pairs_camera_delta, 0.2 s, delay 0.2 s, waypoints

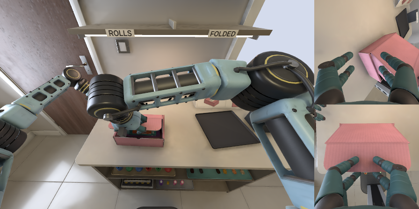R -90 85 399, 1 45 90, 100 3 -3, 30, tips 19 -24 131, 19 22 131, -19 22 131, -19 -22 131. L -250 5 585, 65 58 48, 68 -17 -71, 60, tips 19 38 131, 19 -38 131, -19 -38 131, -19 38 131. Base. Head 0 41. Camera 524, 0 -75 -66

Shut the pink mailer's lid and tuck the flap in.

R: position x=+1 y=+0 z=+1 rotation rx=-0.4 ry=+0.4 rz=+0.2 grip=-3 thumb thumb_x=+0 thumb_y=+3 thumb_z=+0 index index_x=+0 index_y=+0 index_z=+0 middle middle_x=+0 middle_y=+1 middle_z=+1 ring ring_x=+0 ring_y=-1 ring_z=+1 | L: position x=+130 y=+9 z=+21 rotation rx=-0.3 ry=+0.4 rz=+0.8 grip=+1 thumb thumb_x=+0 thumb_y=+1 thumb_z=+0 index index_x=+0 index_y=-1 index_z=+0 middle middle_x=+0 middle_y=+0 middle_z=+0 ring ring_x=+0 ring_y=+1 ring_z=+0 | base forward=+0 left=+1 turn_left=+0.0 | head pan=+0.1 tilt=+0.1
